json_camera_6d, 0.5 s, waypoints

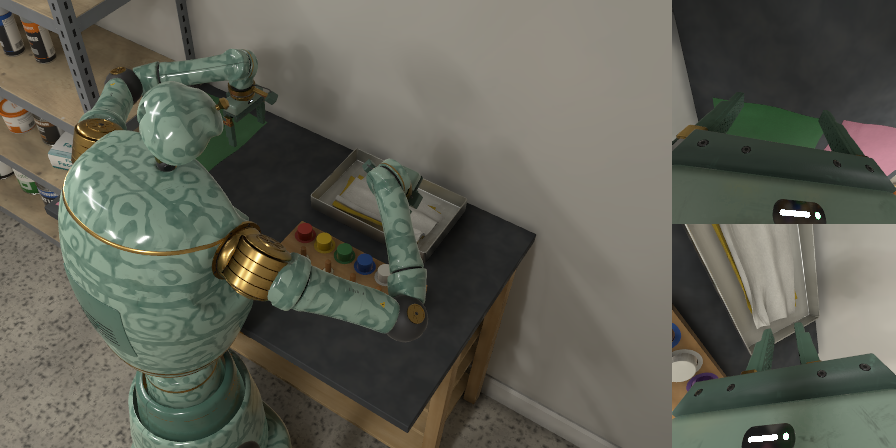R 175 -50 1739, 32 19 93, 46 -89 2, 30. L -237 -251 1982, 1 67 74, -59 60 -54, 105. Base. Camera 1413, 0 -66 -75
{"right": {"position": [0.175, -0.050, 1.739], "rotation": [-0.827, -0.424, 0.369, 0.464, -0.885, 0.024], "gripper": 0.030}, "left": {"position": [-0.237, -0.251, 1.982], "rotation": [0.810, 0.429, -0.400, -0.586, 0.601, -0.544], "gripper": 0.105}, "base": [0.000, 0.000, 0.000]}

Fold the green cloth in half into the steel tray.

{"right": {"position": [0.175, -0.050, 1.739], "rotation": [-0.827, -0.423, 0.370, 0.464, -0.885, 0.024], "gripper": 0.030}, "left": {"position": [-0.297, -0.255, 2.051], "rotation": [0.810, 0.432, -0.396, -0.586, 0.605, -0.539], "gripper": 0.110}, "base": [0.000, 0.000, 0.000]}
